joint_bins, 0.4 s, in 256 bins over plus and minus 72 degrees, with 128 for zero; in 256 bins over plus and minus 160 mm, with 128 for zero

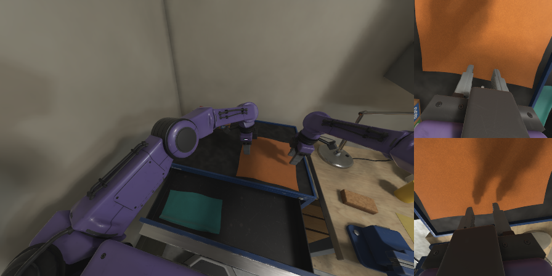R joints 120 25 32 70 -24 -76 -48, 612 -268 998, -1 0 -100, 100 -2 -1, 40. L joints 110 -15 30 42 9 -76 -41, 615 -56 1001, -1 -22 -98, -100 2 0, 40. Torso joints 807. Base. Head 15 45. Camera 128 21 1525, 68 18 -71, 26 -97 0

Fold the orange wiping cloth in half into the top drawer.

124 127 127 127 126 133 126 108 123 127 127 126 127 131 126 108 128 128 128 128 128 128
